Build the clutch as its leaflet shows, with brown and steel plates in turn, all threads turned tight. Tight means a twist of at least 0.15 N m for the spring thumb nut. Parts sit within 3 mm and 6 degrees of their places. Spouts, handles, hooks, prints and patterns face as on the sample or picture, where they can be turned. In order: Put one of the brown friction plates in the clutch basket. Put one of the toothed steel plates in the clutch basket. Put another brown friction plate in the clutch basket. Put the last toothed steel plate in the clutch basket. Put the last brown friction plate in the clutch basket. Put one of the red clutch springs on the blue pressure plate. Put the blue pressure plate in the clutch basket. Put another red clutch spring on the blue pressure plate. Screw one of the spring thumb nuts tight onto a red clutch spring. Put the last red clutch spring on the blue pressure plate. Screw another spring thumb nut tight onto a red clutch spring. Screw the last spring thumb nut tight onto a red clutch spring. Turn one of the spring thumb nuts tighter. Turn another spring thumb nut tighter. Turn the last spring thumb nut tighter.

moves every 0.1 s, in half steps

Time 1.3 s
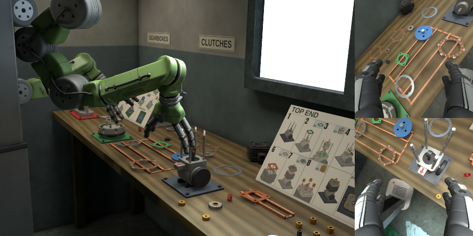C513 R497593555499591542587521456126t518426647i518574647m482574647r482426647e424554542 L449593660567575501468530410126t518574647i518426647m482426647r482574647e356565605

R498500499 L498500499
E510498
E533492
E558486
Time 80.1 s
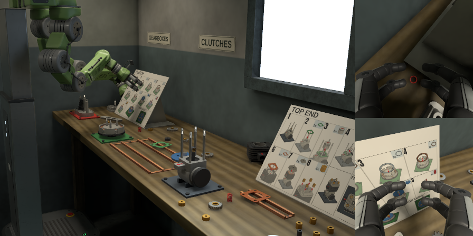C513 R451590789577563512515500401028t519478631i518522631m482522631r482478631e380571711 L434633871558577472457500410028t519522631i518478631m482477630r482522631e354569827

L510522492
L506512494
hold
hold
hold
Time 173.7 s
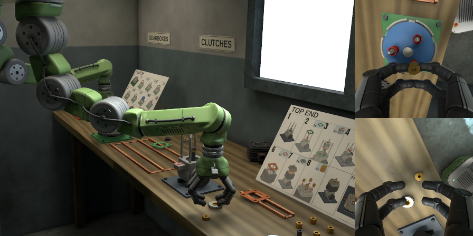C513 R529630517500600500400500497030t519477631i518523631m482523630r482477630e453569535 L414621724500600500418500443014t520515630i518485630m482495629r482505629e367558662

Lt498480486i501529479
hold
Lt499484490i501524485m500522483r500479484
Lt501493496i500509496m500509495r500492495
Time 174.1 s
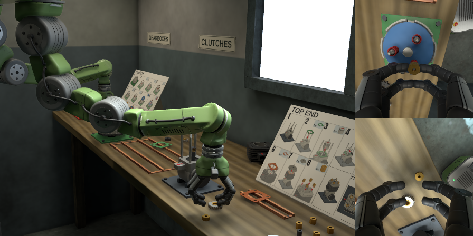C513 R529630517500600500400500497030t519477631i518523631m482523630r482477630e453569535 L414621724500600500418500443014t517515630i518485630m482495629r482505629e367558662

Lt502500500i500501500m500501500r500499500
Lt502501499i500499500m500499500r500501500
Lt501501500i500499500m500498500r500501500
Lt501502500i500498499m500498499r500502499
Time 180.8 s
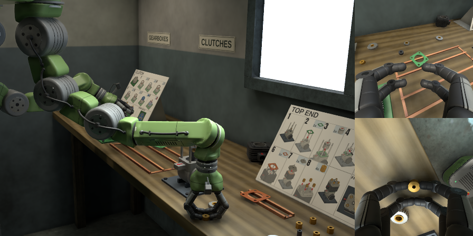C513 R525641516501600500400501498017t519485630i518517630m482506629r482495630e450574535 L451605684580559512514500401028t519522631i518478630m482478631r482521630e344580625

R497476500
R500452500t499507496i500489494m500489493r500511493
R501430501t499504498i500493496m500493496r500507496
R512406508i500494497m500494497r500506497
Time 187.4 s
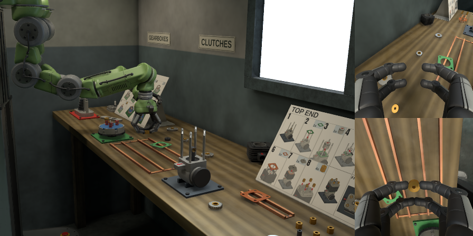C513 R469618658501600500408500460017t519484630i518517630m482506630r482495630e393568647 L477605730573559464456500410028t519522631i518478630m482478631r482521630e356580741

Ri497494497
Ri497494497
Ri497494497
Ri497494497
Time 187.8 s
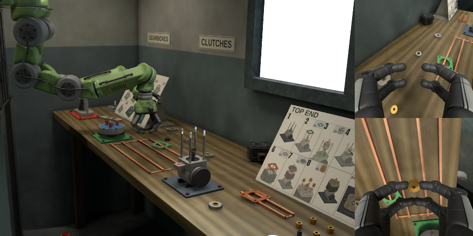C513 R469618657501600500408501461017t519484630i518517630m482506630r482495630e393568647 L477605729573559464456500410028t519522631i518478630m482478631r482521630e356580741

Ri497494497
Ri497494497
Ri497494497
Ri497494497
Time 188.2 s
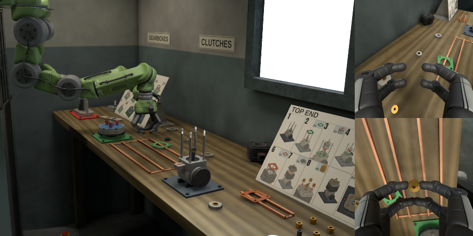C513 R469618658501600500408501461017t519484630i518517630m482506630r482495630e393568647 L477605729573559464456500410028t519522631i518478630m482478631r482521630e356580741

Ri497494497
R495498505500502500500i497494497 L497496505
R483496527500510500500i497494497 L485486527500502500500
R468494554500518500500i497494497 L472472557500506500500
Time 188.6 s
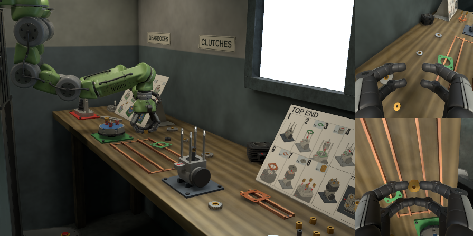C513 R467617661501600500406501465017t519484630i518517630m482506630r482495630e393568648 L475603732572559464455500411028t519522631i518478630m482478631r482521630e355580741

R448490584500530500500i497494497 L456458586500508500500
R435488606500538500500i497494497 L448450605500510500500
R431488615500540500500i497494497m500494497r500506497 L449452601500510500500
R431490615500542502500t500505498i497492497m500493496r500507496 L458458588500508500500
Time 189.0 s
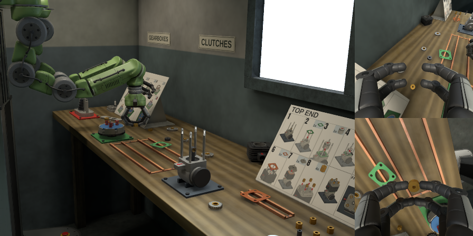C513 R455615683501600499400501490017t519484630i518517630m482506630r482495630e386571652 L465594752570558459449500414028t519522631i518478630m482478631r482521630e354577746

R433490615501542502500t500506497i497491496m500491495r500509495 L469468567500506500500
R433490613502542500500t500507497i497489495m500490494r500510494 L478476546500506500500
R433490613502540500500t499508496i497488494m500489493r500511493 L488488522
R434488609501540502500i497486493m500487492r500513492 L494494507
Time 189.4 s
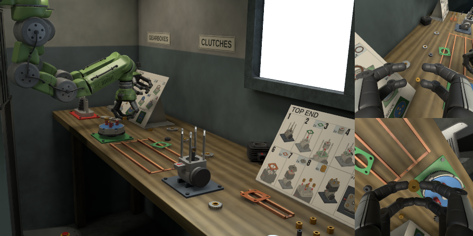C513 R441613706501600499402501520017t519485630i518517630m482506630r482495630e383572659 L462590761569558457447500415028t519522631i518478630m482478631r482521630e355575749

R441488597501536502500i497486493
R451490581502530500500t500510495i497485493m500486492r500514492e502496535
R462494561502522500500i497485493e502492527
R473494543502516500500i497485492r500514491e501492521
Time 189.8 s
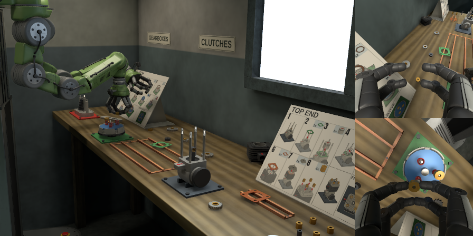C513 R432612722500600499408500539016t518485630i518517630m482506630r482495630e382572667 L462590761569558457447500415028t519522631i518478630m482478631r482521630e355575749

R485498521i497484492e502498511
R495498505t500507497i497489495m500490494r500510494e503500503
Rt500504498i497492497m500493497r500507497e502500500
Ri497492497
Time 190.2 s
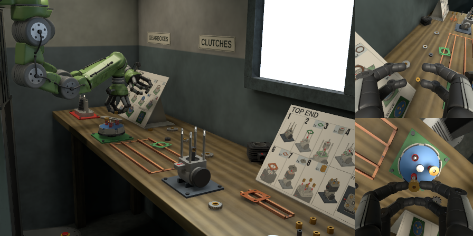C513 R431612724500600500409500541017t518485631i518517631m482506630r482495631e382571668 L462590761569558457447500415028t519522631i518478630m482478631r482521630e355575749

Ri497492496r500507496
Ri497492497m500493496
Ri497492497
Ri497492497
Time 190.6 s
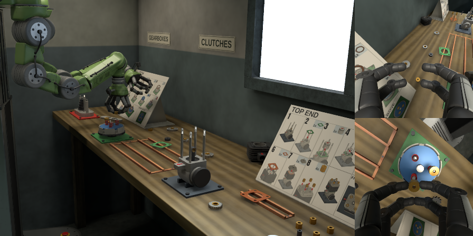C513 R431612724500600500409500541017t518485631i518517631m482506631r482495631e382571668 L462590761569558457447500415028t519522631i518478630m482478631r482521630e355575749

Ri497492496
Ri497492496
R499500496i497492496 L499498496
Ri497492496 L499498494
Ri497492496
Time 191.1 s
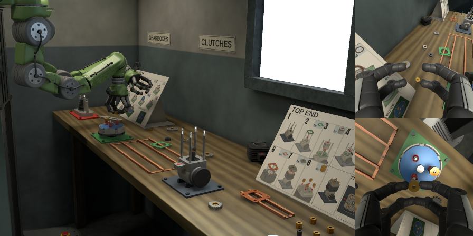C513 R431612724500600500409500541017t518485631i518517631m482506631r482495631e382571668 L462590760569558457447500415028t519522631i518478630m482478631r482521630e355575749

Ri497492497
Ri497492497
Ri496492497
R499508498500502500500i496492496
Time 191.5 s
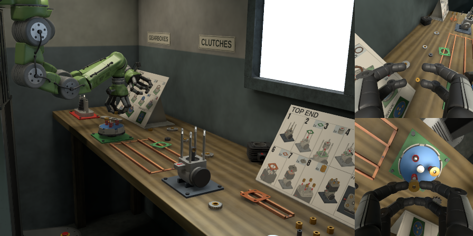C513 R431612724500600500409500541017t518485631i518517631m482506631r482495631e382571668 L462590760569558457447500415028t519522631i518478630m482478631r482521630e355575749

R498528500i496492496
R498536500i496492496
R498532500i496492496
R498518500i496492496
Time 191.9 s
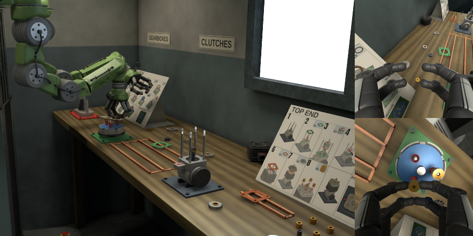C513 R431618724500600500409500541017t518485631i518517631m482506631r482495631e382575668 L462590760569558457447500415028t519522631i518478630m482478631r482521630e355575749

Ri496492496
Rt500505497i496492496m500492495
Rt500505498i496493497m500493496
Ri496493497
R501500496500514500500i496492497m500492496
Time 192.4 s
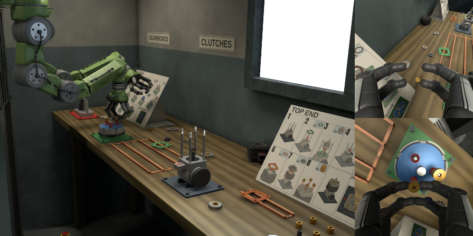C513 R431619724500600500409500541016t518485630i518517630m482506631r482495631e382575667 L462590760569558457447500415028t519522631i518478630m482478631r482521630e355575749

R503500495500540500500t500506497i496490495m500491494r500509494
R506500493500560500500t500507496i496489494m500490493r500510493
R506500491500568498500t500506497i496490495m500491494r500509494
R506500491500570498500t501505498i496492497m500492496r500507496
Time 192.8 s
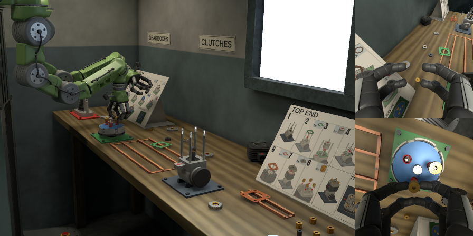C513 R432619723500600500430500571016t518485630i518517630m482506630r482495631e382577667 L462590760569558457447500415028t519522631i518478630m482478631r482521630e355575749

R505500489500568500500t501506498i496490496m500491495r500509495
R505500489500568500500t500507497i496489495m500490494r500510494
R503500488500568500500t500508496i496487493m500488492r500512492
R501500488500568500500i496486492m500487491r500513491
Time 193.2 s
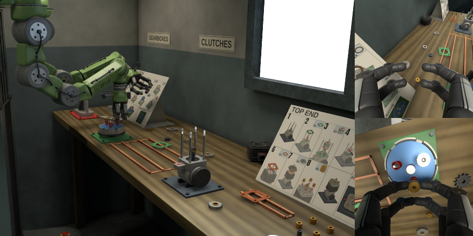C513 R433619721500600500472500596016t519485630i518517630m482506630r482495631e383579667 L462590760569558457447500415028t519522631i518478630m482478631r482521630e355575749

R501500488500568500500t500509495i496484492m500486491r500514491
R500500490500552500500i496484492
R499500494500526500500i496484492
Ri496484492
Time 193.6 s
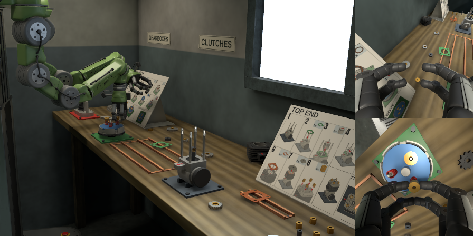C513 R433619720500600500508500600016t519486630i518517630m482506630r482495631e383581667 L462590760569558457447500415028t519522631i518478630m482478631r482521630e355575749

Ri496484492
Ri496484492
Rt500505498i498492497m500492496r500508496
Rt500501500i500499500m500499500r500501500
Rt500499500i500501500m500501500r500499500
Rt500498500i500502500m500502500r500498500
Rt500497499m500502499r500498499
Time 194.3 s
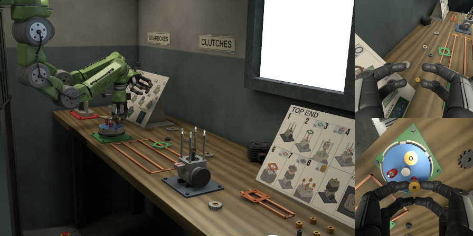C513 R433619720500600500508500600020t519484631i518519631m482508631r482493631e383581667 L462590760569558457447500415028t519522631i518478630m482478631r482521630e355575749

Rt500497500i500502500m500503500r500497500
Rt500493500i500508500m500512500r500488500
Rt500496500i500509500m500512500r500487500
Rt500498500i500505500
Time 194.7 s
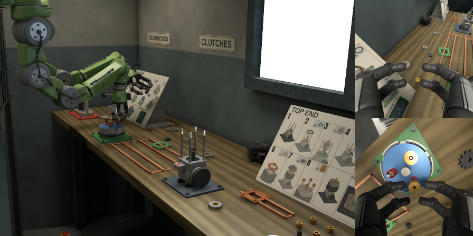C513 R433619720500600500508500600033t519478630i518526631m482518631r482483631e383581667 L462590760569558457447500415028t519522631i518478630m482478631r482521630e355575749

Ri500499500
Ri500496500
Ri500495500
Ri500496500
